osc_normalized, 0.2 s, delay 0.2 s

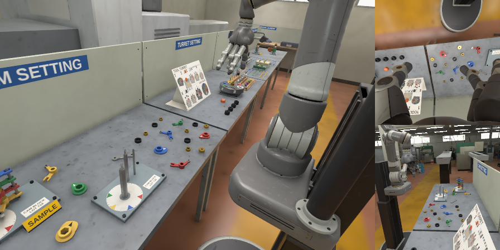R 391 -329 1258, -1 0 -100, 4 100 0, 119, tips 0 -75 176, 30 124 157, 0 67 178, -30 124 157. Base. Camera 37 608 1482, 47 -73 -50, -81 -58 9

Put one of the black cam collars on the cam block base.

[0.092, 0.107, -0.165, 0.000, 0.011, -0.040, -0.17, 0.000, 0.032, -0.006, 0.000, 0.000, 0.000, 0.000, -0.050, -0.001, 0.000, 0.000, 0.000, 0.000, 0.000, 0.000]
